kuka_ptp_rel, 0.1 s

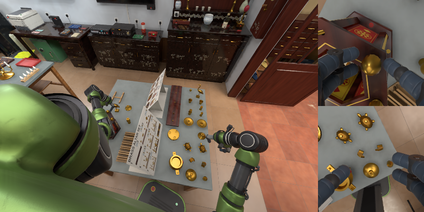R joints -5 1 127 39 -106 115, 463 -126 1146, 17 -2 -99, -9 -100 0, 53, tips 0 -36 145, 12 35 146, -12 34 146. L joints 56 32 57 28 -90 86, 417 686 986, -17 13 -98, 78 -58 -21, 30, tips 0 24 146, 12 -23 147, -12 -23 146. Torso joints 822. Base. Head 28 53. Camera 99 38 1820, 53 28 -80, 47 -88 0

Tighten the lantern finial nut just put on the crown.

R: GRIP(53.4)
L: PTP_REL {A1 -0.25, A2 -0.73, A3 1.20, A4 -2.69, A5 4.83, A6 11.93}
L: GRIP(30.5)
